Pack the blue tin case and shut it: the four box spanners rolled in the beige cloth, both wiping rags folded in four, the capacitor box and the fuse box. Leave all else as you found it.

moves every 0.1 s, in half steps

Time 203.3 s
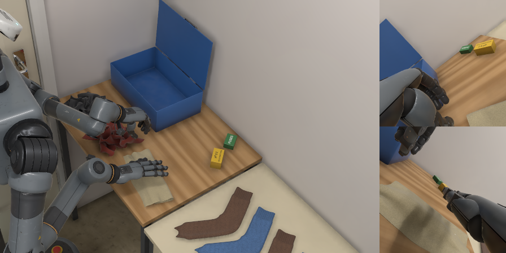C545 R478854529529595514586468539029t558603574i534644595m506653602r478644597e407816431 L476835571514598511423518439022t517473624i525434624m506434624r486434621e373815593

R502494498
hold
hold
R503498492 L503502494500502502500t500503500i500497500m500497500r500497500
R507494485498498500500 L504502487498504502500t500509500i501491500m500491500r499491500
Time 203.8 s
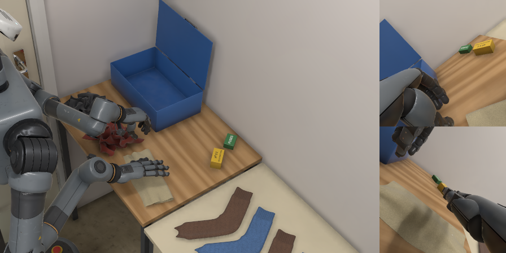C545 R478853528528595513587469539029t558603574i534644595m506653602r478644597e407816430 L476835570513599510422517440025t517474624i525433624m506432624r486432621e373815593

R510492475498496502500 L507504481497506504500t500514500i501486500m500486500r499489500
R511488470500494502500e514482466 L508504477497506506500t500517500i502483500m500485500r499488501
R514488468500494502500 L510506475497506506500t500518500i502483500m500483500r499485501
R516488466500496502500 L511506473497508504500t500519500i502482500m500482500r498483501
R514488468500496502500 L510506475495508503500t500517500i501485500m500483500r498482500
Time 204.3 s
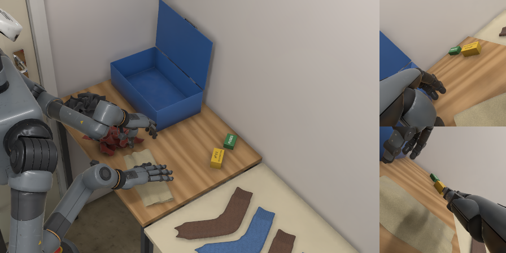C545 R482850519526596514585471543029t558603574i534644595m506653602r478644597e410812422 L479837563510599507417512445076t517500624i528406625m506407625r484410622e377815591

R512486468498496502500 L508508477495506505500r499486499
R514486468498494502500 L510508477497506504500i500495500
R514488466 L510510475497506504500m500498500
R514488466500496502500 L510510475498506502500
R514488468500494502500 L510508477500506502500e515496497
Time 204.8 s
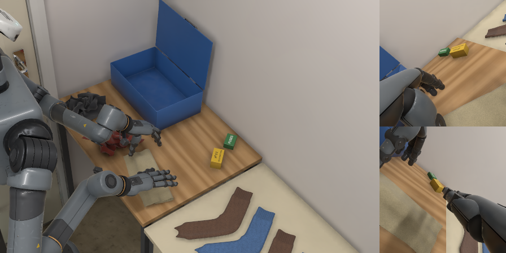C545 R485847511524596514584472547029t558603574i534644595m506653602r478644597e412805413 L481839557507600504414508449092t517507624i529399625m506399625r483399621e380815588

R514488468498494502500 L510510479500504502500e517496497
R516488468498496502500 L510512477498504502500
R516490468500496502500e515466470 L510512477498506502500
R518488469500494500500 L510512477498506502500
R518490467498494502500 L510512477499504504500
